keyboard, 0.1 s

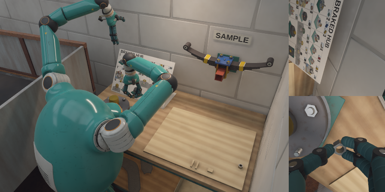R -100 847 1120, 1 100 0, 93 -1 36, 9, tips 0 -11 144, 12 15 146, -12 14 146. L -169 572 1396, 28 87 40, 26 -47 84, 126, tips 0 86 138, 12 -85 140, -12 -86 139. Base. Camera 1010, -2 61 79, 100 4 0

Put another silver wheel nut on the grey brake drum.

R> a22 r6 w5 x9
